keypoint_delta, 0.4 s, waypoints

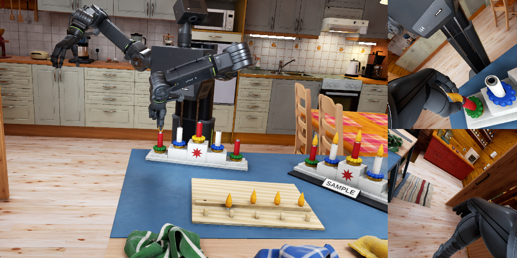R -483 144 1354, 0 100 0, -42 0 -91, 81, tips 13 -10 103, 18 89 104, 3 90 105, -11 90 102, -24 88 86. L -106 348 1276, 1 100 -1, 15 -1 -99, 17, tips 14 -24 105, 20 -53 105, 6 -53 105, -9 -36 47, -18 -35 43. Base. Camera 480, 2 26 96, 100 -7 0

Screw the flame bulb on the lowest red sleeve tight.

R501500500500500500500499500 L482502506575488500498505469t499506500i500494500m500493500r500503507l500501504 B500500500
